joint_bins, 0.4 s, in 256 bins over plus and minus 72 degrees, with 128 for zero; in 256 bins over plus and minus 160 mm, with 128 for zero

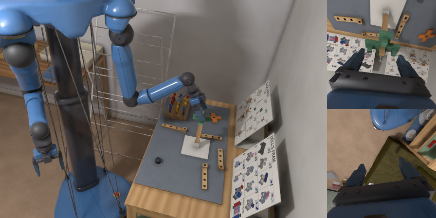R joints 8 -40 136 0 -88 0, 225 -236 941, 14 -2 -99, 14 99 0, 94. L joints 54 1 123 5 -95 -9, 352 561 1061, 36 35 -87, -69 73 1, 92. Torso joints 803. Base. Camera 1166 -314 2004, -63 46 -63, 55 83 7

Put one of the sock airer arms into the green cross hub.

128 128 128 128 128 128 255 145 141 119 139 124 120 249 128 128 128 128
